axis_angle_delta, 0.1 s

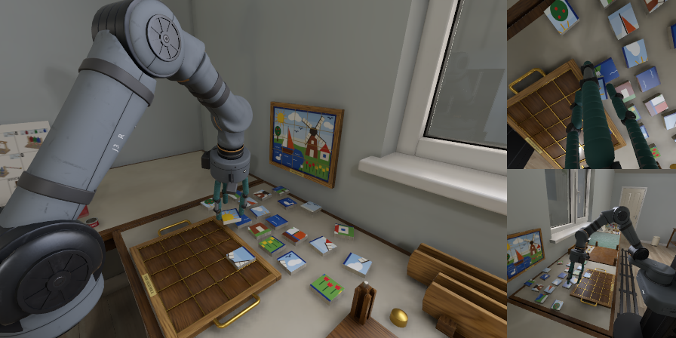R 580 88 65, 12 26 -96, 98 10 15, 61. Base. Camera 218 -410 431, 63 68 -37, 73 -68 -1

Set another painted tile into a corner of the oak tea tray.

position: -3.9 3.1 -0.5; rotation: 0.07 0.04 1.00 12.9; gripper: 5.6
base: 0.0 0.0 0.0
